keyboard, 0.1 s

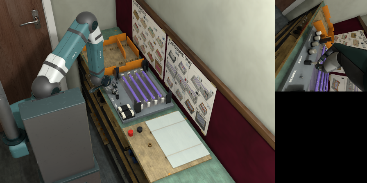R -121 1312 1417, 50 87 1, -3 0 100, 0, tips 16 36 124, 16 56 125, 7 45 64. Base. Camera 2225, 0 68 73, 100 0 0

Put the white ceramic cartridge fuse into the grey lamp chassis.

> d1 f1 i1
